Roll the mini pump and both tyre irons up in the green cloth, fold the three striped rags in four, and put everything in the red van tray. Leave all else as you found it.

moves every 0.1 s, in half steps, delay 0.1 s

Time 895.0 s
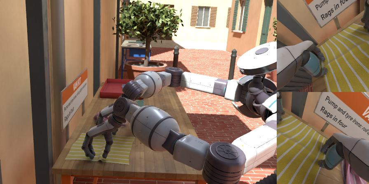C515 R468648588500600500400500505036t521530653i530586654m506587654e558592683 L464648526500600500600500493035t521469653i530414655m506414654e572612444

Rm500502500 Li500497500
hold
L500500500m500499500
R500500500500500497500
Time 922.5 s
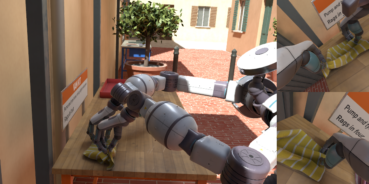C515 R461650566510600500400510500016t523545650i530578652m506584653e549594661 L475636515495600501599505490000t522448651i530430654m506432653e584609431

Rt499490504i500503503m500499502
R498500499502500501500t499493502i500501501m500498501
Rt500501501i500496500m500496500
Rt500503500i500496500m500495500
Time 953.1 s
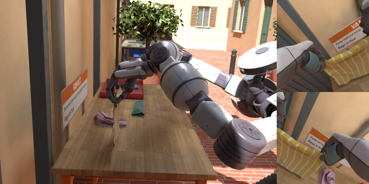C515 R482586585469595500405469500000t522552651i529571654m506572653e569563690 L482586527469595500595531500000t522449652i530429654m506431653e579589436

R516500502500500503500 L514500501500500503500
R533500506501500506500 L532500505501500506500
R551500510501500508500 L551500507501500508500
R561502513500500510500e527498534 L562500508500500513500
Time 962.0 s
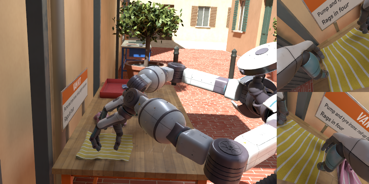C515 R473641589500600500400500500054t521521653i530595655m505595654e561585687 L473641530499600500600501500054t521479653i530405655m506405655e573608442

hold
hold
R492504501 L492504501
R482508501 L480508502
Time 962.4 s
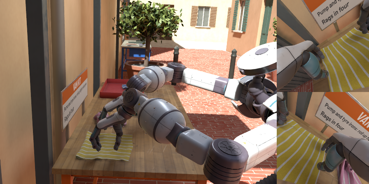C515 R472641589500600500400500500054t521521653i530595655m505595654e561585687 L473641530500600500600500500054t521479653i530405655m506405655e573608443

R473514499 L471512505500498500500
R467516500500498500500 L464514507
R469516501 L463516504500498500500
R474516500 L472516503
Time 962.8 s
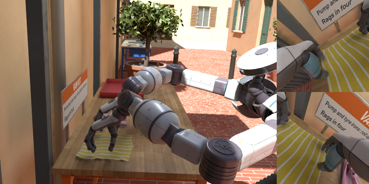C515 R466644589500600500400500499054t521521653i530595655m505595654e559587684 L465644531500600500600500501054t521479653i530405655m506405655e569610447

R483514499e495502491 L480514502
R490514500500498500500 L487514500
R493512502 L492514501
R494514501 L494516501
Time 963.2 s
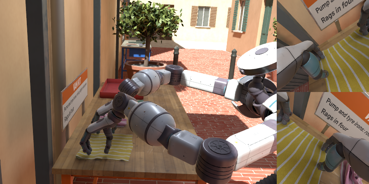C515 R463648589501600501400501498054t521521653i530595655m505595654e558589682 L462647531500600500600500502054t521479653i530405655m506405655e568611449

R496514499499500502500 L497516500
R498514499 L498514499500498500500
R500510500 L498510499
R500508500 L500506500
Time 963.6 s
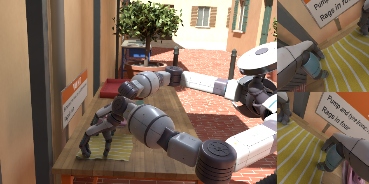C515 R462650589500600500400500498054t521521653i530595655m505595654e558590682 L461650531500600500600500502054t521479653i530405655m506405655e568613450

L500504500
Rm500501500
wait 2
Rm501501501
Rt500500501
hold
L497504500
hold
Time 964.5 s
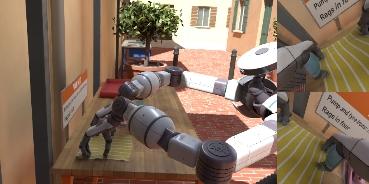C515 R462650589500600500400500498054t521521654i530595655m506595655e558590682 L461651531500600500600500502054t521479653i530405655m506405654e568613450

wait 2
Rt500502500i500499500 Lt501497500i500501500
Rt500505499i500497500m500498500 Lt501493500i500503500m500502500
Rt501509498i500495499m500497499 Lt501490499i500505499m500503499
Rt501509498i500495499m500496499 Lt501491499i500505499
Rt500507499i500496499 L497504500t500493499i500504500m500503500
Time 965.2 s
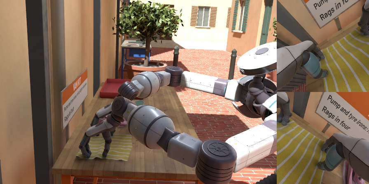C515 R462650589500600500400500498045t522527652i530591654m506593654e558590682 L461651532500600500600500502044t522473653i530409654m506407654e568613450

R497504500i500497500 Lt500495499i500503500
Rt500503500i500497500m500498500 Lt500496500i500503500m500503500
Rm500498500 L497504500t500496500i500503500m500503500
R499504502t500503500i500497500m500497500 Li500503500m500503500
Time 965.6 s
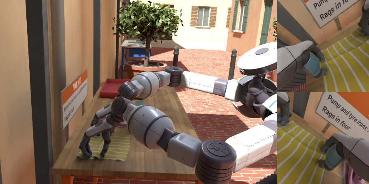C515 R462650589500600500400500498036t522532652i530588654m506590653e558591682 L461651532500600500600500502035t522467652i530413654m506410654e568613450

R497504500t500503500 Lt500496500i500503500m500503500
Rt500503500i500498500m499498500 L497504498i500503500m500503500
R497504500t500503500i500497500m499498501 Lt500496499i500503499m500503500
Rt500503500m500498501 L497504500i500503499m500503500
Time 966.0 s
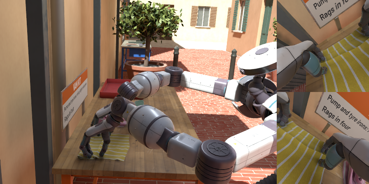C515 R462650589500600500400500498031t522535652i530585654m506587653e558591682 L461651531500600500600500502027t522463652i530417654m506414654e568613450

Rt500503500i500497500m500498500 L497504500t500497500i500503500
R497504500t500503500i500497500m500497500 Lt500498500e502494497
Lt500498500m500501500
Rt500503500i500497500m500497500 L496504499t500497500i500502500m500502500
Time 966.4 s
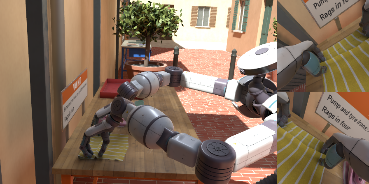C515 R461650589500600500400500498024t522538652i530582654m506584654e558591682 L460651532500600500600500502022t522460652i530420654m506417654e568612450

R497504500 Lm500502500
Rt500503499i500497499m500498500 Li500502500m500502500
Rt500503499i500497499m500498500 Lt500498499i500502499m500502500
Rm500498500 Lt500497499i500502499m500502500
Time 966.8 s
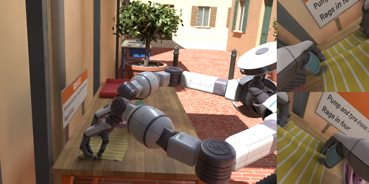C515 R461651589500600500400500498017t522542651i530578653m506581653e558591682 L460651532500600500600500502016t522458652i530423654m506419653e567612450

Li500502500m500502500
Lt500499500
Ri500499500
Rt500502500i500498500m500499500 Lt500498500i500502500m500501500
Rt500504499i500497500m500498500 Lt500495499i500503499m500502500
Rt500504499 Li500504499m500503500
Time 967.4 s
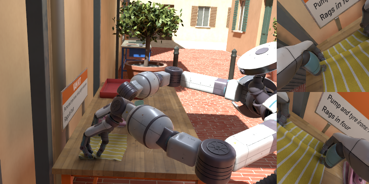C515 R461651589500600500400500498012t522544651i529576653m506579653e558591682 L460651532500600500600500502010t522454651i530425653m506422653e567612450

Rt500504499i500497499m500498500 L500502500499500502500t500496499
R500504500500500503500 Li500502500
Rt500502500i500498500 L500502500500500503500t500498500i500502500m500501500
Ri500498500m500499500 Lt500498500m500501500
